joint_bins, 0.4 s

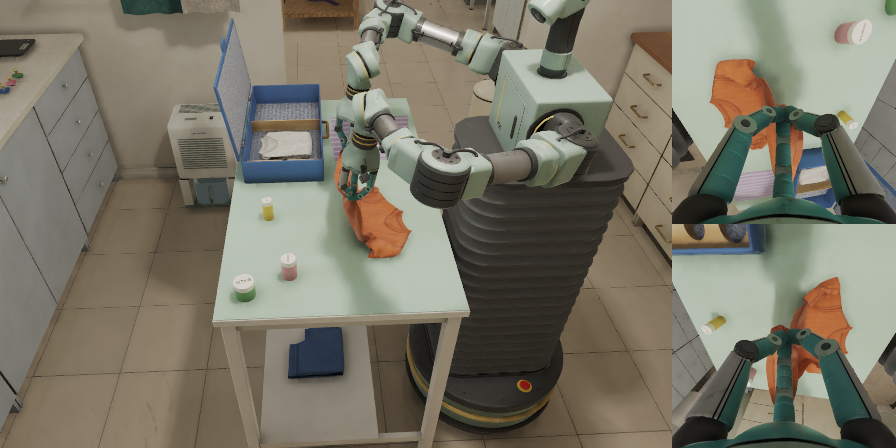R joints 105 28 -99 106 125 -100 -42, 501 -100 1032, 15 0 -99, -85 50 -13, 0, tips 0 -4 148, 8 7 149, -6 4 148. L joints 103 31 -95 107 125 -104 -42, 501 121 1032, 15 0 -99, 86 49 13, 0, tips 0 7 147, 4 -3 147, -9 -7 148. Torso joints 377. Base. Camera 589 1163 1855, -3 -75 -66, -100 5 -1

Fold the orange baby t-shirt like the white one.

112 123 129 105 118 131 110 24 128 128 128 128 128 128 128 128 128 112 122 129 104 118 131 109 14 128 128 128 128 128 128 128 128 128 128 128 128 128
